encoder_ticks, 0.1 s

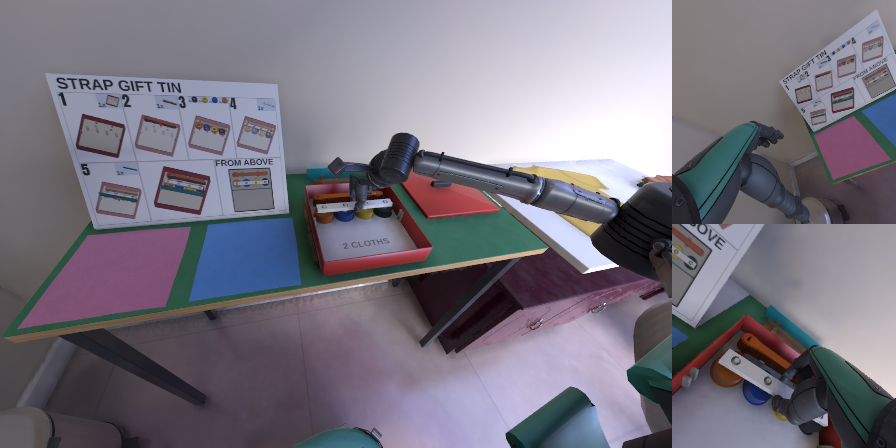R joints 96 69 -86 113 51 -65 62, 585 -281 42, 6 -2 -100, 99 -16 6, 7, tips 15 31 124, 16 63 125, 6 45 63, -10 42 56, -22 42 51. L joints 104 68 -37 108 82 -111 32, 462 330 349, 0 0 -100, -100 0 0, 96, tips 15 12 123, 21 -106 124, 4 -106 125, -13 -107 122, -28 -104 102. Torso joints 154. Base. Head -22 30. Camera 190 -35 398, 65 -33 -68, -37 -93 9
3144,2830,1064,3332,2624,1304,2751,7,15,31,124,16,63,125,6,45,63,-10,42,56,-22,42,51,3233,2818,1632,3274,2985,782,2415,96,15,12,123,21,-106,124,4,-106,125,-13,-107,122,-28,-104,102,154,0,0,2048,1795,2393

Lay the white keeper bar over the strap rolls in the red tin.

3136,2829,1061,3332,2615,1310,2758,0,16,47,119,18,48,120,6,45,63,-11,42,56,-21,42,51,3233,2818,1632,3274,2985,782,2415,96,15,12,123,21,-106,124,4,-106,125,-13,-107,122,-28,-104,102,154,0,0,2048,1795,2393
